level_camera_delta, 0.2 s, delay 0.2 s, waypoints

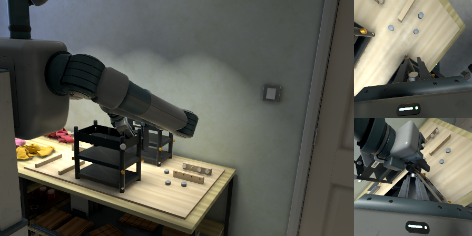R -190 485 1417, 31 76 57, 29 50 -82, 19. L -130 545 1426, 6 98 -19, 32 -20 -93, 29. Base. Camera 1511, 1 26 97, 100 -5 0

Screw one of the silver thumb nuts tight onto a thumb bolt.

R499499501501499500481 L495441516502500501500 B500500500
